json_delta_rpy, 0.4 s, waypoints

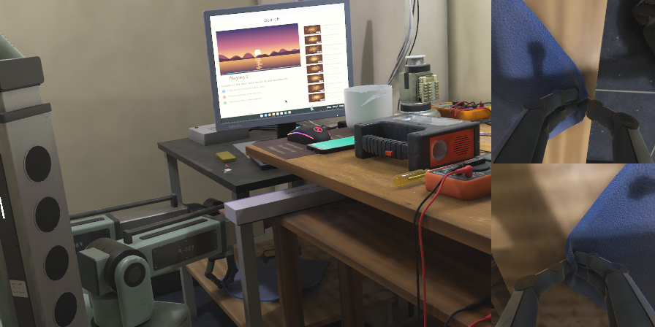R 531 -424 250, -3 -5 -100, 76 65 -6, 1, tips 0 -9 143, 12 8 145, -12 9 145. L 541 -200 251, 1 -1 -100, -70 71 -2, 0, tips 0 16 143, 12 -1 143, -12 0 145. Camera -969 -948 1033, 90 38 -23, 36 -93 -10

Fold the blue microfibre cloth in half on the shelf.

{"right": {"position": {"x": -73.3, "y": -17.9, "z": 0.0}, "rotation": {"roll": -7.1, "pitch": 4.2, "yaw": -4.5}, "grip": 0.00, "thumb": {"thumb_x": 0.0, "thumb_y": 16.0, "thumb_z": -8.2}, "index": {"index_x": 0.0, "index_y": -11.8, "index_z": -5.1}, "middle": {"middle_x": 0.0, "middle_y": -11.3, "middle_z": -4.6}}, "left": {"position": {"x": -91.0, "y": -14.1, "z": 0.0}, "rotation": {"roll": 0.1, "pitch": 0.3, "yaw": 11.4}, "thumb": {"thumb_x": 0.0, "thumb_y": -14.9, "thumb_z": -6.4}, "index": {"index_x": 0.0, "index_y": 8.5, "index_z": -4.3}, "middle": {"middle_x": 0.0, "middle_y": 14.5, "middle_z": -7.7}}}
